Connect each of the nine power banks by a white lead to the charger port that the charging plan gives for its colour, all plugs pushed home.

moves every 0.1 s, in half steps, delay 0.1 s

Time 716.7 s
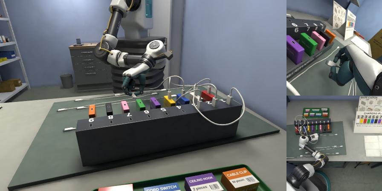C523 R485564403487594470419473448004t518533607i519559608m507545563r490543556l478542551e445530476

R455496502502508500500 B500501518
R459496502502508500500 B500501517
R463496501500506500500 B500501516
R469498502500506502500 B501500514
R473496503500506502500 B501500512
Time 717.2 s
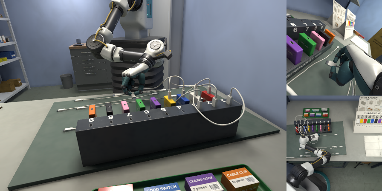C523 R484564403487595470419473448004t518533607i519559608m507545563r490543556l478542551e440521468

R477498502 B500500510
R482496501500504500500 B500500508
R485496503 B500500507
R489496502 B500501505
R496498501500502500500
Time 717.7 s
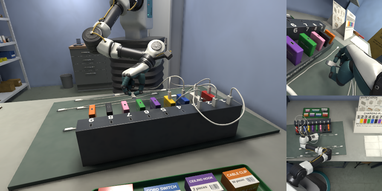C523 R484563403487595470419473448004t518533607i519559608m507545563r490543556l478542551e439514463

hold
hold
hold
R509484496501492506500
R518470491500482510500
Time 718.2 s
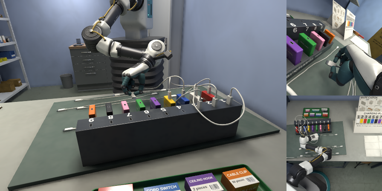C523 R484563403487595470419472448004t518533607i519559608m507545563r490543556l478542551e439514463

R529454485499472518500
R534444484498466522500
R536434482497462528500
R538426483496460532500
R536424484495462536500
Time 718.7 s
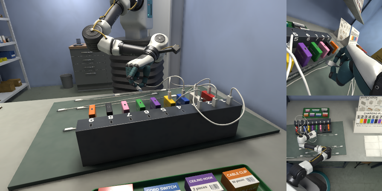C523 R491551398478591465442459430004t518533607i519559608m507545563r490543556l478542551e441512460

R535422488493464537500
R532420490493466539500
R533420488495468540500
R534424472505472540500
R535430452515476539500
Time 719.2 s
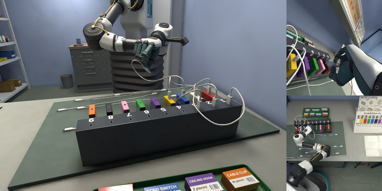C523 R498531394462579453482443420004t518533607i519559608m507545563r490543556l478542551e444508456

R533442431529482530500
R532454418541486518500
R527460411548486507500
R520468412549484501500
R515494411541478499500
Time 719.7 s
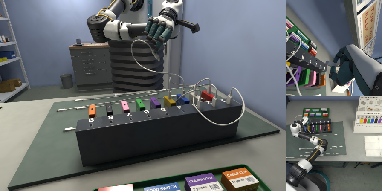C523 R505519375453584472504470405004t518533607i519559608m507545563r490543556l478542551e455499446

R510528412531472500500
R508564426520472504500
R507584442511476506500
R507586465505482507500
R506578481
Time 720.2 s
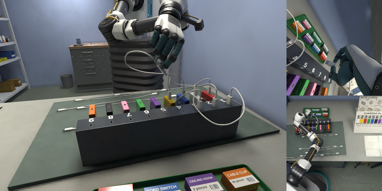C523 R507531357455587482524492403004t518533607i519559608m507545563r490543556l478542551e468507447

R503564493500496502500
R502552498
R500538500
R500528500
R500514500
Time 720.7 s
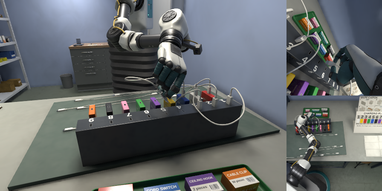C523 R507545354454587481527493404004t518533607i519559608m507545563r490543556l478542551e473512450

hold
R501496504
hold
hold
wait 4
R502496502497500507500
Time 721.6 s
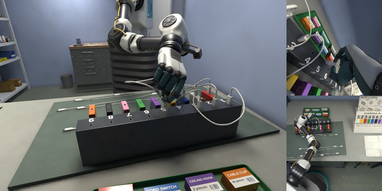C523 R508546354454587480527493404004t518533607i519559608m507545563r490543556l478542551e473512450

R504496503495500515500
R507498503494500523500
R507498503491502527500
R507500503490502533500
R509498504489502535500
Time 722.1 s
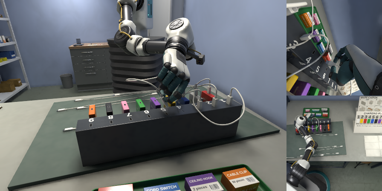C523 R508546354441577477528492404004t518533607i519559608m507545563r490543556l478542551e484516453

R509500504489500537500
R509500504489500535500
R507506503492502531500
R506510503493502527500
R505512505494500519500
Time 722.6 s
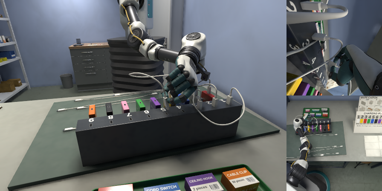C523 R510547354421555473528493404004t518533607i519559608m507545563r490543556l478542551e498516456

R503508505496500511500
R499502504497500506500
hold
hold
hold
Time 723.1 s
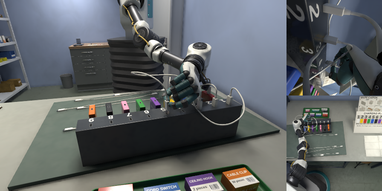C523 R510549354417547471529493405004t518533607i519559608m507545563r490543556l478542551e500516457

R499496504506498501500
R499496504513498505500
R498494502517498505500
R497494504515498505500
R497496504
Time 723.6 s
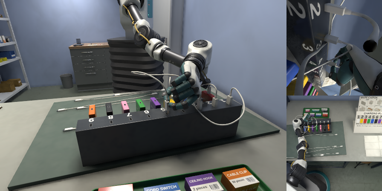C523 R510549354416548475531504405004t518533607i519559608m507545563r490543556l478542551e502514456

R499496504504500501500t504524484
hold
hold
hold
hold
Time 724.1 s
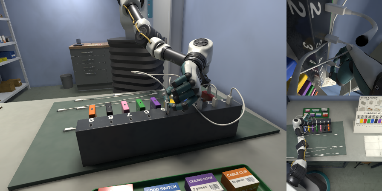C523 R511549354416548476531506405004t518533607i519559608m507545563r490543556l478542551e503513456

hold
R497494506
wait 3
R497496504
hold
R497498504
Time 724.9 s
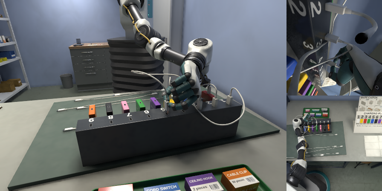C523 R510549354416548476531506405004t518533607i519559608m507545563r490543556l478542551e502514456

hold
R499498504
R499498504
hold
R497498504
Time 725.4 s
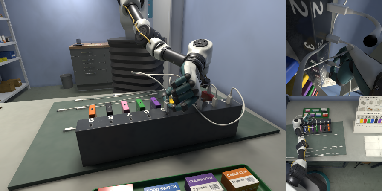C523 R510550354416548476531506405004t518533607i519559608m507545563r490543556l478542551e502513456

hold
hold
R499498504
R499500504498500500500
R499500506496500499500
R497500506496500499500
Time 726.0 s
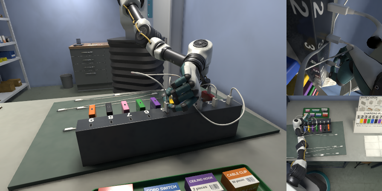C523 R510550354416548475530505405004t518533607i519559608m507545563r490543556l478542551e502514456

R497500506496500499500
R497502504
hold
hold
hold
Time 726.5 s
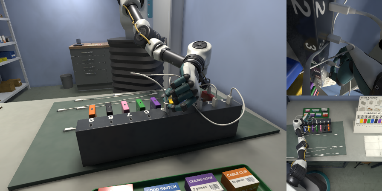C523 R510550354416548474530503405004t518533607i519559608m507545563r490543556l478542551e502514456

hold
R499502504
R499504504
hold
R499506504
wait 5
R499508506
hold
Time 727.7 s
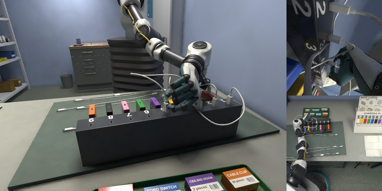C523 R510550354416548474530503405004t518533607i519559608m507545563r490543556l478542551e502514456

hold
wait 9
R501508506
hold
hold
R501508506
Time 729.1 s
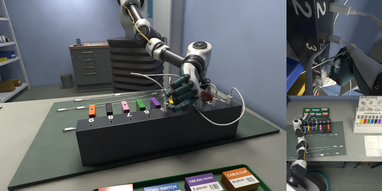C523 R510550354416547474530502405004t518533607i519559608m507545563r490543556l478542551e502514456

hold
hold
hold
hold
R501508506502502500500
R501508506502508500500
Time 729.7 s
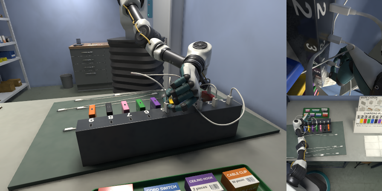C523 R510550354416547475530502405004t518533607i519559608m507545563r490543556l478542551e503513456

R501508504502512500500
R501508504500512500500
R501506504500508500500
hold
hold
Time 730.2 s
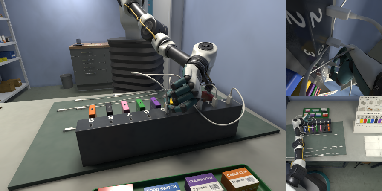C523 R510551354414547481522502403004t518533607i519559608m507545563r490543556l478542551e510506455

hold
hold
R499496504
R499498506t503519489i503482489
R499498506t501507497i501493497
Rt500499500i500501500
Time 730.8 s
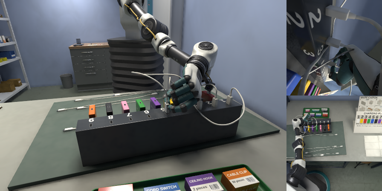C523 R510551354414547481523503403004t518533607i519559608m507545563r490543556l478542551e509507455

Rt500496501i500503500
Rt500494501i499506500
Rt500494499i499507499m500499505r500498503l501498502
Rt500498499i499504499m500500506r500499503l501497503
Rt500501499m500500506r500498506l501498506
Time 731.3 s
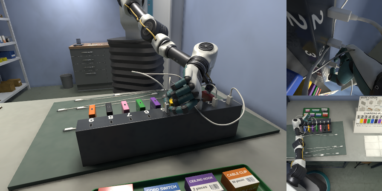C523 R511551354414548482522503403013t518527607i518565608m507544565r490542558l478541552e509507455

Rm499500506r500499503
Rm499499505r500500502l500500503
Rr500500502l500500502
Rm500500502
Rr500500502l501500502
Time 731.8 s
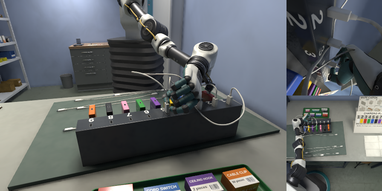C523 R511551354414548482522503403011t518528607i518566608m506543574r490541563l478539558e509507455

Rr500500502
hold
Rl500500501
R497494507r500499501
hold
Rr500499501
hold
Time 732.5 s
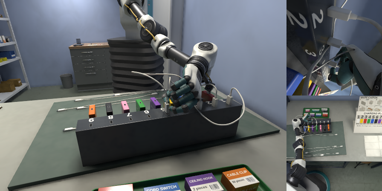C523 R510551354414548482522503403011t518528607i518566608m506543574r490540566l479539560e509508455

hold
R499480506
R497470506
R491474502498502500500
R486486499
hold
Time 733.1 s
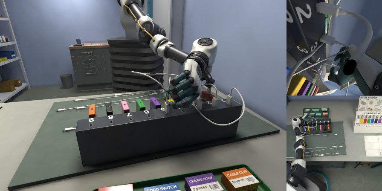C523 R509547354414548482522502402011t518528607i518566608m506543574r490540566l479539560e507509455

hold
hold
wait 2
R497496504t500505499i500495500
R497496504500498500500
Rt500504500
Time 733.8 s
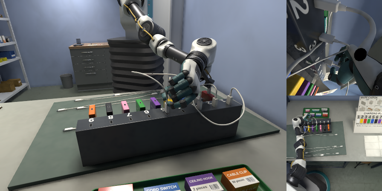C523 R509547354414548482522502402006t518532606i518563608m506543574r490540566l479539560e506509455

Rt500502500i501495500
Ri501495500
Rt500497500i501495500
Rt500496500
Rt500502499i500498499l500500499
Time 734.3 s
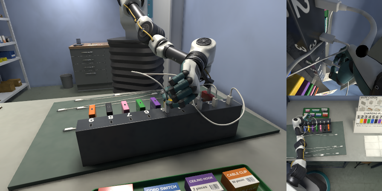C523 R509547354414547481522502403004t518531606i519557608m506543574r490540566l479539560e506510455

Rt500506498i500496497m500500497r500500497l501500498
Rt500504500i500495500m500500501r500501500l501500500
R497500504t500499500i500500501m500500501r500500501
R497506504t500502499i500497499m500500501r500500501
R499510506t500506497i501494496m500500497r500500497l500500498
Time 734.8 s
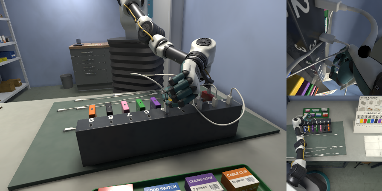C523 R509548353414547481522502403001t517533606i519556608m506543574r490540566l479539559e506509455

R499514506t502508497i502492495r500500497
R499516506i502492496m500500497r500500497l501500497
R497516506m500500497r500500497l501501497
R499518506m500500497
R499520506t504506498m500500497r500500497l500500498
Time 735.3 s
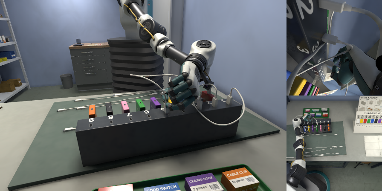C523 R509549353414548481522501403000t513535605i520556609m506543569r490540561l479540555e508508454

Rm500500497r500500497l500500498
R499520508
R499520508m500500497r500501497l500501498
R500520508
R500520508
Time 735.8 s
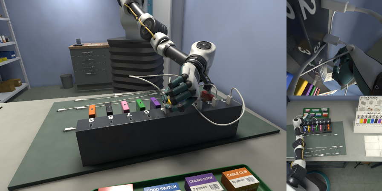C523 R509550353414548481522501403000t511536605i520557609m506543565r490541557l479540552e509507454

Rm500501498r500501499l500501499
hold
hold
R498520510r499501499l500501499
R498524510
R499526508504500503500
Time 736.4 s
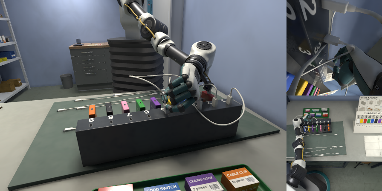C523 R509550353414548481522501403000t510536605i520557609m506544563r490542556l478542551e509506454

R500526508
R500528510
hold
hold
hold
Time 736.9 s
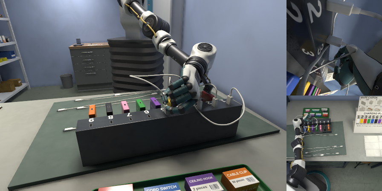C523 R509551353414547481522502403000t508537604i520557609m506544563r490542556l478542551e511504454

hold
hold
R497502504500500500500
R495502507502500500500
R494500509
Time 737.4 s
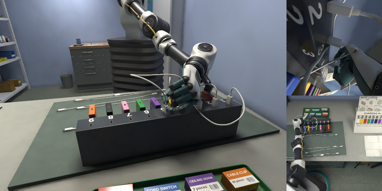C523 R509551353414548481522501403000t510536604i520557609m506544563r490542556l478542551e510506454

R494498509t507505499m500501500r500501500
R496496509t507502500i500495496m500500502r500500502l500499501
R496498509t506496502i499503498m500499507r500499506l501498505
Rt505492503i498509499m500500508r501497506
Rt505491503i498510499m500500506r500498507
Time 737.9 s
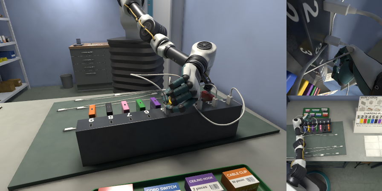C523 R509550353414547481522502403001t513535605i519558608m506544567r490541559l478541554e508508455

Rt505491503i498508500m500500506
Rt506493502i499503500r500501503l500500502
Rt502499499r500500502
Rt500501499
Rt499502499r500500501l500500502
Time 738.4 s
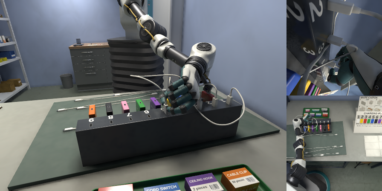C523 R509551353414547481522503403014t519526607i517567608m506544574r490540566l478540557e508508455

hold
hold
R503482505t500504500i501496500l501499501
R513468507t499502499i500497499m500500499r500500499
R521454510t500503500i501497500m500499500r499500500
R526446513498500500500t500501499i500498499m500500499r500500499
